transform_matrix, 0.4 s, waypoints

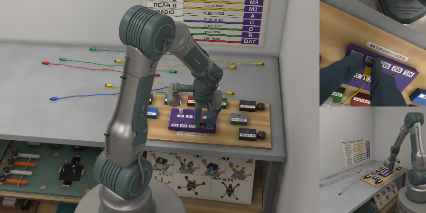R 299 -310 821, 17 1 -99, 25 97 6, 21. Base. Camera -881 94 1964, 74 -17 -65, -24 -97 -3
matrix: -0.953 0.254 0.166 0.299 0.260 0.966 0.014 -0.310 -0.157 0.056 -0.986 0.821; gripper: 0.021
base: 0.000 0.000 0.000

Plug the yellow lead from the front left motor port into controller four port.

matrix: -0.958 0.286 0.028 0.303 0.287 0.956 0.058 -0.308 -0.010 0.064 -0.998 0.824
